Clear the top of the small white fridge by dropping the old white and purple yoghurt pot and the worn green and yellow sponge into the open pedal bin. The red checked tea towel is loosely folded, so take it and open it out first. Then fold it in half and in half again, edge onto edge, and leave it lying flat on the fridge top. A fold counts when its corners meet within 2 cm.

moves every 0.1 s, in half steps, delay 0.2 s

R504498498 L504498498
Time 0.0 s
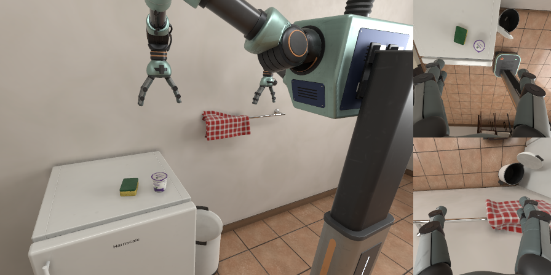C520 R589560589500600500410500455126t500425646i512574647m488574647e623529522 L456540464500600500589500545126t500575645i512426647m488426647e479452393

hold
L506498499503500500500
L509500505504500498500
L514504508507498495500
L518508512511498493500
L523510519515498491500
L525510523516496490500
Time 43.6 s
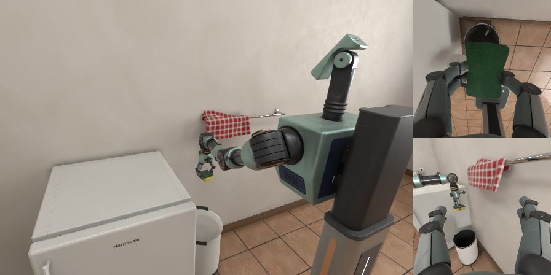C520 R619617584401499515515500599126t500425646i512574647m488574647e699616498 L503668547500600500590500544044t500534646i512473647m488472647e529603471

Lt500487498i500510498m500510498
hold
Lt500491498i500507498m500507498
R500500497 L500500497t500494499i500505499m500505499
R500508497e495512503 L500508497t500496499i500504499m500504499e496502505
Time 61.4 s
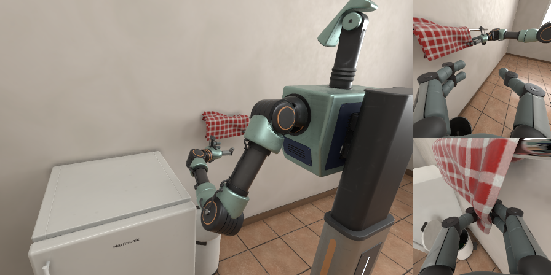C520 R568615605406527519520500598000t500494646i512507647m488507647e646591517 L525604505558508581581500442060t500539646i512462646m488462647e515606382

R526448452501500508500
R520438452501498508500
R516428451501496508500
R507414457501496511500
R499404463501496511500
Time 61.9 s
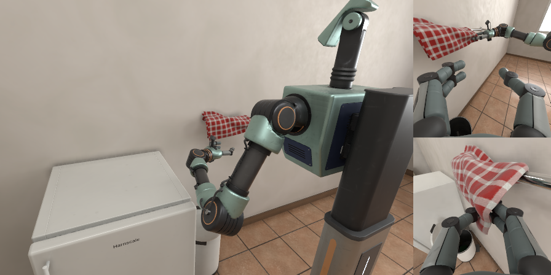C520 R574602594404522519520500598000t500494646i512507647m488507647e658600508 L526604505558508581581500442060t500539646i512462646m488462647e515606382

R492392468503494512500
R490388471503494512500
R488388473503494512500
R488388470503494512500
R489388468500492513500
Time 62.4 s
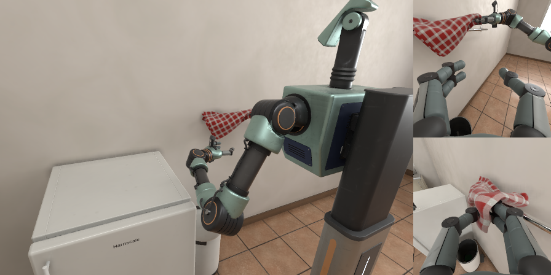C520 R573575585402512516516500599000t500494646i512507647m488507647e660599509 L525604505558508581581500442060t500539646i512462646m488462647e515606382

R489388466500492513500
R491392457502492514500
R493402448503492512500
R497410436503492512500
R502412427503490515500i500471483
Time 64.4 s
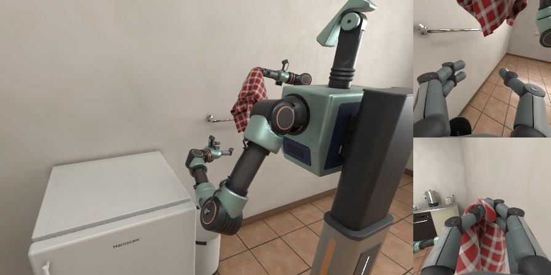C520 R565514539402483492492500600000t500501644i512512649m488512649e645594514 L525604505558508581581500442060t500539646i512462646m488462647e515606381

hold
hold
hold
hold
hold
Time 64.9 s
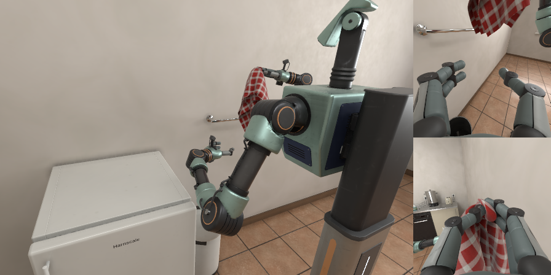C520 R565514539402483492492500600000t500501644i512512649m488512649e646594514 L525604505558508581581500442060t500539646i512462646m488462647e515606381

R501498498
hold
hold
hold
hold
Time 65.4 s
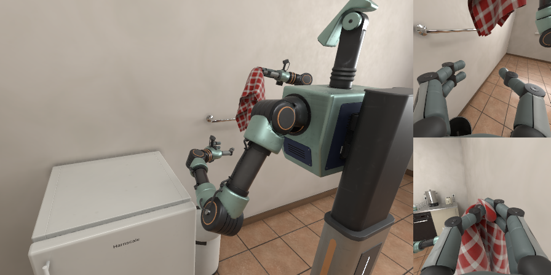C520 R565514539402483492492500600000t500501644i512512649m488512649e646594514 L525604505558508581581500442060t500539646i512462646m488462647e515606381

hold
hold
hold
hold
hold
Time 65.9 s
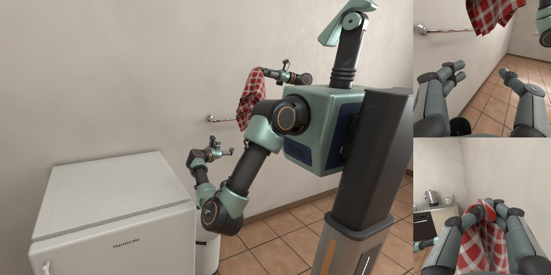C520 R565514539402483492492500600000t500501644i512512649m488512649e646594514 L525604505558508581581500442060t500539646i512462646m488462647e515606382

hold
hold
hold
hold
hold
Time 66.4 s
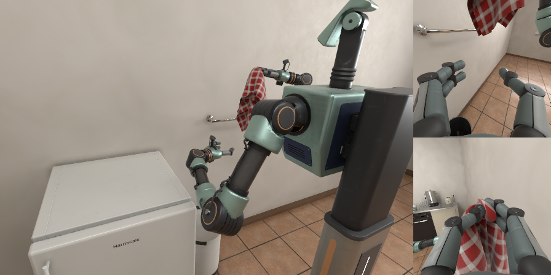C520 R565514539402483492492500600000t500501644i512512649m488512649e646594514 L525604505558508581581500442060t500539646i512462646m488462647e515606382

hold
hold
hold
hold
hold
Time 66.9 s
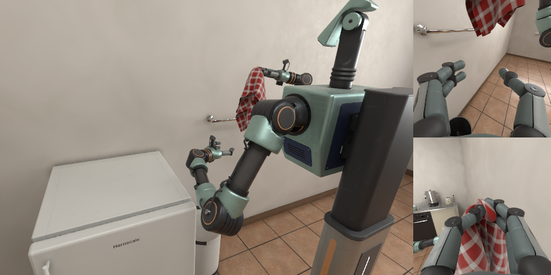C520 R565514539402483492492500600000t500501644i512512649m488512649e646594514 L525604505558508581581500442060t500539646i512462646m488462647e515606382

hold
hold
hold
hold
hold
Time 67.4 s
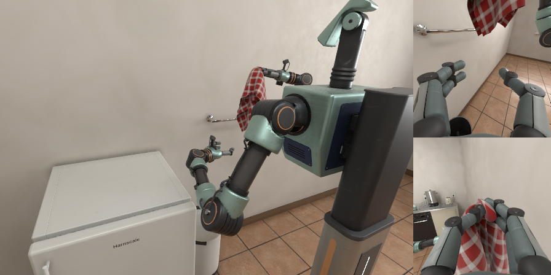C520 R565514539402483492492500600000t500501644i512512649m488512649e646594514 L525604505558508581581500442060t500539646i512462646m488462647e515606382

hold
hold
hold
hold
hold
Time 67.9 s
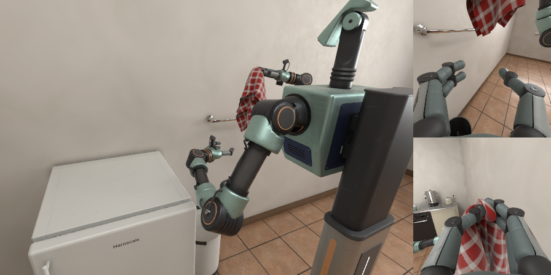C520 R565514539402483492492500600000t500501644i512512649m488512649e646594514 L525604505558508581581500442060t500539646i512462646m488462647e515606382

hold
hold
hold
hold
hold
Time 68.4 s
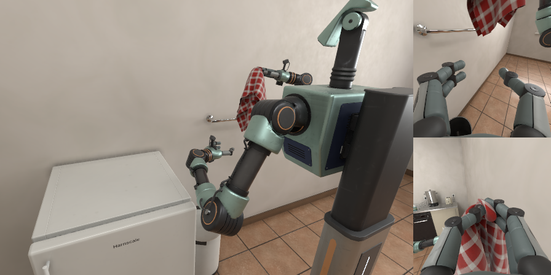C520 R565514539402483492492500600000t500501644i512512649m488512649e646594514 L525604505558508581581500442060t500539646i512462646m488462647e515606382

hold
hold
L515488517508500496500
L527478537516500493500
L539472554523498490500
L544468561527498488500
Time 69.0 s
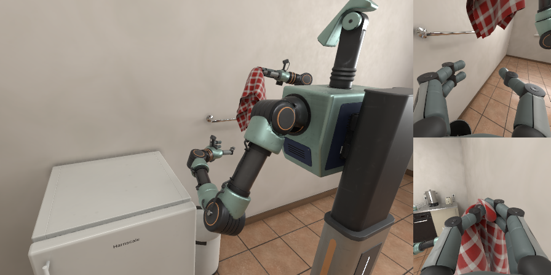C520 R565514539402483492492500600000t500501644i512512649m488512649e646594514 L528602509558502581581501442060t500539646i512462646m488462647e520610386

L543468558527500488500
L538470551524500489500
L530478539519500492500
L522482528513500493500
L511490512507500498500
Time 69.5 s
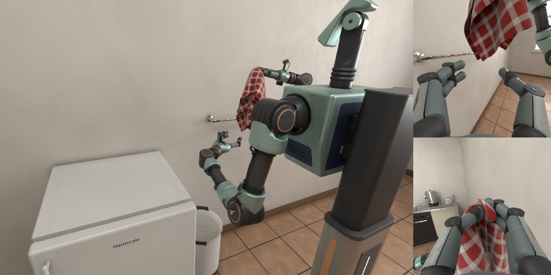C520 R566514539402483492492500600000t500501644i512512649m488512649e646594514 L538594523556478580582506443060t500539646i512462646m488462647e539617405

L505494504
L501498498500500500500
hold
L500500497
hold
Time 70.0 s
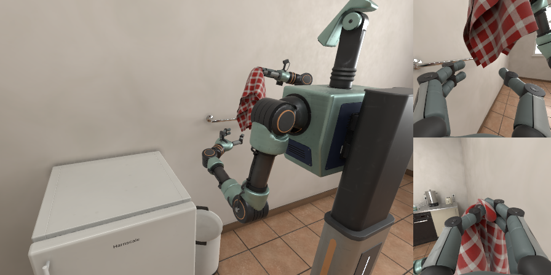C520 R566514539402483492492500600000t500501644i512512649m488512649e646594514 L539593525556475579582506443060t500539646i512462646m488462647e541617408

hold
L512496510t500497500i500502500m500502500
L526496526m500503500
L532494533m500502500
L532492531t500497500i500503500m500503500
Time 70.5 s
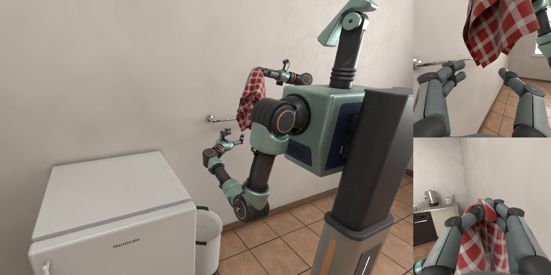C520 R565514539402483492492500600000t500501644i512512649m488512649e646594514 L542593528556475579582506444057t500538646i512463646m488463647e544617411

L530490529t500499500i500501500m500501500
L526488528
L521484525t500501500m500499500
L518482522
L511488512
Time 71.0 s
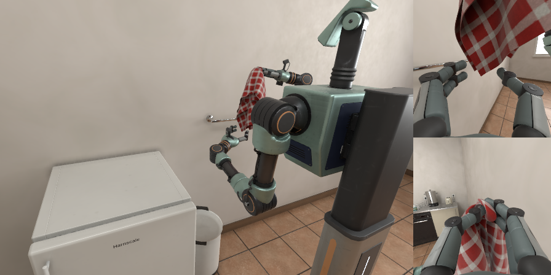C520 R566514539402483492492500600000t500501644i512512649m488512649e646594514 L549590536556475579582506443054t500536646i512465646m488465647e552616420

hold
L500498497
hold
hold
hold
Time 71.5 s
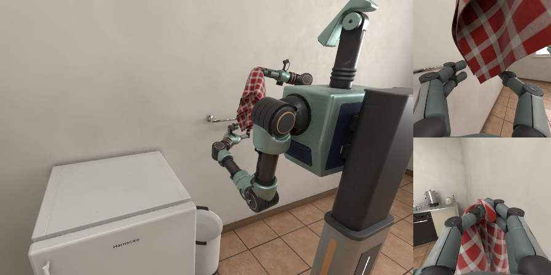C520 R566514539402483492492500600000t500501644i512512649m488512649e646594514 L550589538556475579582506443055t500536646i512465646m488465647e553615422

hold
Lt500496500i500504500m500504500
Lt500495500i500505500m500505500
Lt500495500m500505500
Lt500495500i500505500m500505500
Lt500495500i500505500m500505500
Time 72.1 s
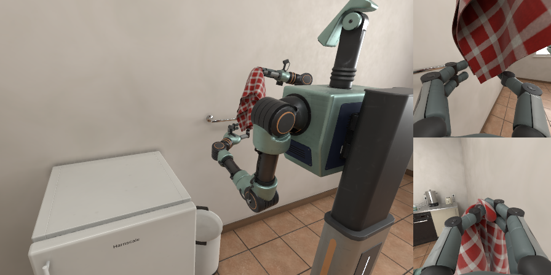C520 R566514539402483492492500600000t500501644i512512649m488512649e646594514 L550589538556475579582506443048t500533646i512468646m488468647e553615422

Lt500494500i500505500m500505500
Lt500494500i500505500m500505500
Lt500494500i500505500m500505500
Lt500494500i500505500m500505500
Lt500494500i500505500m500505500
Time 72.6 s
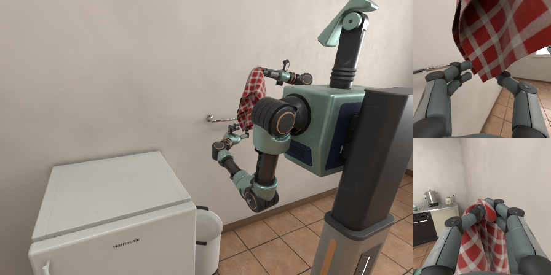C520 R566514539402483492492500600000t500501644i512512649m488512649e646594514 L550589538556475579582506443032t500524646i512475646m488475647e553615422

Lt500494500i500505500m500505500
Lt500494500i500505500m500505500
Lt500494500i500505500m500505500
Lt500494500i500505500m500505500
Lt500494500i500505500m500505500
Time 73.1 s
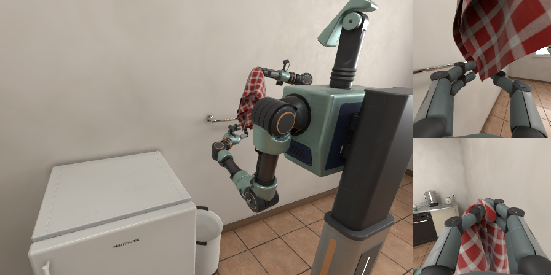C520 R566514539402483492492500600000t500501644i512512649m488512649e646594514 L550589538556475579582506443016t500515646i512482646m488482647e553615422

Lt500494500i500505500m500505500
Lt500494500i500505500m500505500
Lt500494500i500505500m500505500
Lt500494500i500505500m500505500
Lt500494500i500505500m500506500
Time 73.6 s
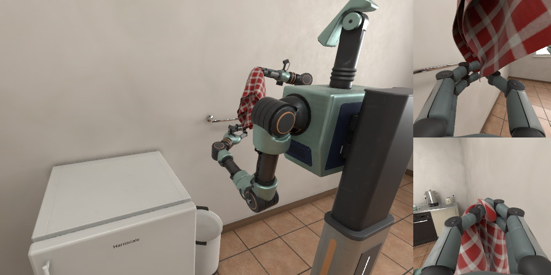C520 R566514539402483492492500600000t500501644i512512649m488512649e646594514 L550589538556475579582506443000t500507646i512489647m488489647e553615422

Lt500495499i500506499m500506499
Lt500497499i500507499m500507499
Li500508499m500508499
Lt500497498i500503499m500508499
Lt500489495i500509496m500508496
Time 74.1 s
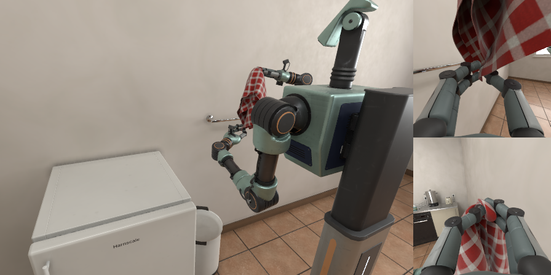C520 R566514539402483492492500600000t500501644i512512649m488512649e646594514 L550589538556475579582506443000t500507648i512491649m488492648e553615422

Lt500476487i500518491m500517491
Lt500466478i500527485m500525485
Lt500465475i500529483m500527483
hold
Lm500526484
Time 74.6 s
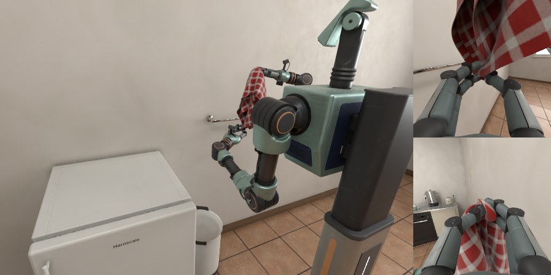C520 R566514539402483492492500600000t500501644i512512649m488512649e646594514 L550589538556475579582506443000t500504646i512492648m488495647e553615422

hold
hold
hold
hold
R504506498498500499500 L483482483498498499500
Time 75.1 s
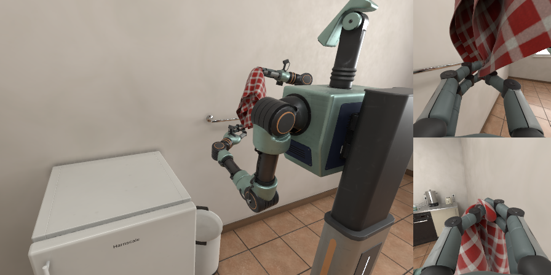C520 R566514539402483492492500600000t500501644i512512649m488512649e646594514 L550589538556475579582506443000t500503646i512492648m488496647e553615422

R507516501500500497500 L462462467498494499500
R510526500501500496500 L446446452498492496500
R513532503501500496500 L439436446498490496500
R515536504499500494500 L439432446498492496500
R516540505501500493500 L443422449498492496500
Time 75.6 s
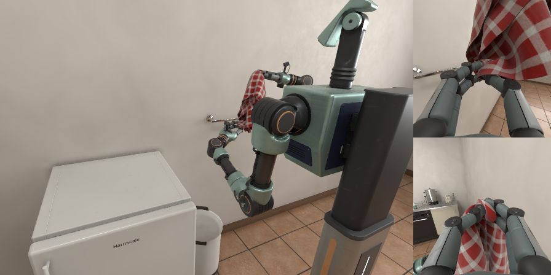C520 R568519540401485492492500600000t500501644i512512649m488512649e651596513 L540580530551476582585503448000t500503646i512492648m488496647e544617413

R516544505501500493500 L454414458498494496500
R516544505502500491500 L467406468501496496500
R516544505500500490500 L481396479
R513544503502500488500 L492394488501500498500
R510544503502500488500 L496392492
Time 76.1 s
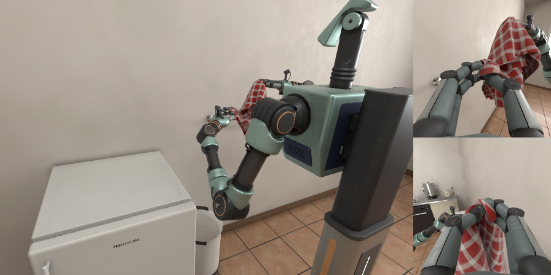C520 R572531542401493492492501600000t500501644i512512649m488512649e662598510 L529557520547476585587500451000t500503646i512492648m488496647e520612405

R509544502501500486500 L498390493501502498500
R507540501501500486500 L499390492
R506536499501500486500 L499390492501502498500
R506532499502500488500 L499392492
R506530499500500490500 L498392493503502500500
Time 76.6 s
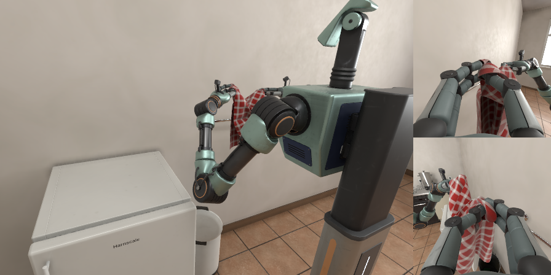C520 R573543543400505492492500600000t500501644i512512649m488512649e667599508 L528529519549475584586500450000t500503646i512492648m488496647e504603417

R506526499500500490500 L499404494
R506522499502500491500 L499414494501502498500
R504518498501500493500 L501430493
R504514498499500494500 L499450494
R501506498 L499472494
